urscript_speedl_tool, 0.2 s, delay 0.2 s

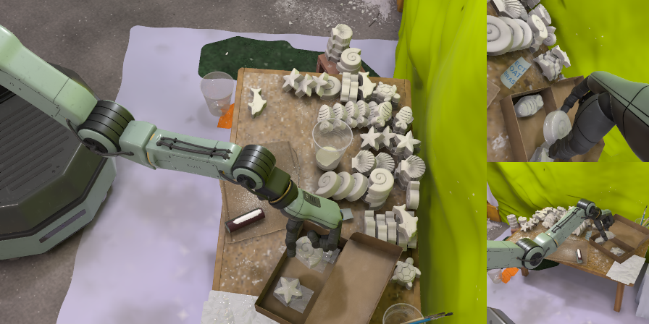R 164 1358 617, 9 89 -45, 100 -7 4, 40, tips 18 -4 148, 28 69 149, 7 42 92, -12 39 81. Camera 1452, 0 85 52, 100 0 0

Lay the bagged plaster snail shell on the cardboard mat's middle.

speedl(in_tool([0.000, 0.000, -0.003, 0.00, 0.00, 0.00]), a=5)
rq_move(199)
set_thumb([0.000, 0.000, 0.000])
set_index([0.000, 0.000, 0.000])
set_middle([0.000, 0.000, 0.000])
set_ring([0.000, 0.000, 0.000])
